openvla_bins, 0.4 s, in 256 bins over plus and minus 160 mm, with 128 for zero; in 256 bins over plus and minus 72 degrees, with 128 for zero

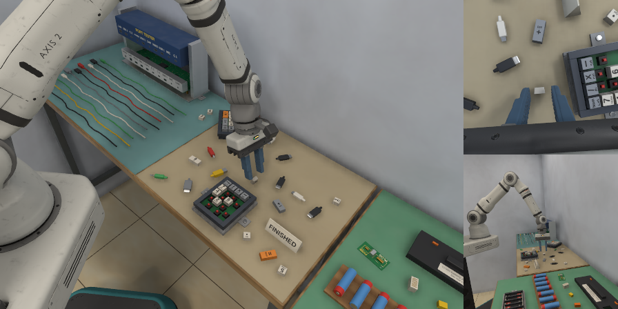R 58 43 845, 15 86 50, -76 42 -50, 30. Base. Camera 1479, 4 -72 -69

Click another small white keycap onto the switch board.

131 130 125 160 110 149 69 128 128 128
